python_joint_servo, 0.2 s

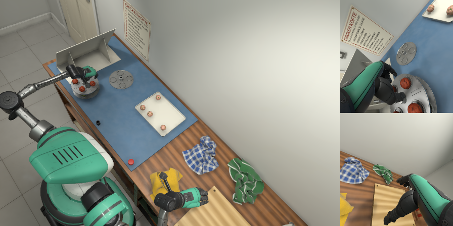R joints 106 98 -49 134 -101 98 -127, 378 -387 304, 21 -11 -97, 88 -41 24, 96, tips 15 -12 123, 21 106 124, 4 106 125, -13 107 122, -28 104 102. L joints 64 115 -51 114 85 -54 11, 422 546 147, -1 25 -97, -100 -9 -1, 33, tips 14 -14 125, 15 -80 126, 7 -44 74, -10 -41 66, -21 -39 59. Torso joints 205. Base. Camera 67 -382 1354, 42 31 -85, 74 -66 13
right.servo_j([1.859, 1.717, -0.858, 2.337, -1.771, 1.707, -2.215])
right.gripper.move(0.096)
right.move_thumb(0.015, -0.012, 0.123)
right.move_index(0.021, 0.106, 0.124)
right.move_middle(0.004, 0.106, 0.125)
right.move_ring(-0.013, 0.107, 0.122)
right.move_little(-0.028, 0.104, 0.102)
left.servo_j([1.110, 2.003, -0.886, 1.982, 1.476, -0.945, 0.189])
left.gripper.move(0.033)
left.move_thumb(0.014, -0.014, 0.125)
left.move_index(0.015, -0.080, 0.126)
left.move_middle(0.007, -0.044, 0.074)
left.move_ring(-0.010, -0.041, 0.066)
left.move_little(-0.021, -0.039, 0.059)
torso.move(0.205)
base.move(0.000, 0.000, 0.000)

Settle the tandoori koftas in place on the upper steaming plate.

right.servo_j([1.858, 1.715, -0.858, 2.337, -1.772, 1.708, -2.214])
left.servo_j([1.088, 1.987, -0.914, 1.980, 1.442, -0.913, 0.212])
left.gripper.move(0.027)
left.move_thumb(0.014, -0.019, 0.125)
left.move_index(0.015, -0.076, 0.126)
left.move_middle(0.007, -0.044, 0.073)
